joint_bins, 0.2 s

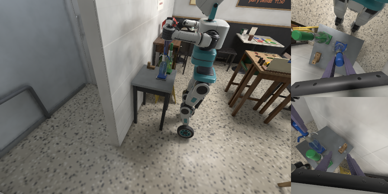R joints 42 79 -36 136 -102 66 19, 425 -233 1025, 48 34 -81, 58 -82 0, 60. L joints 95 14 -86 99 -84 95 -66, 397 0 1019, 0 0 -100, -48 88 0, 31. Torso joints 399. Base. Camera 214 1318 1496, 21 -74 -64, -95 -30 4

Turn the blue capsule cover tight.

128 128 128 128 128 128 128 120 125 127 131 128 126 130 42 0 128 128 128 128
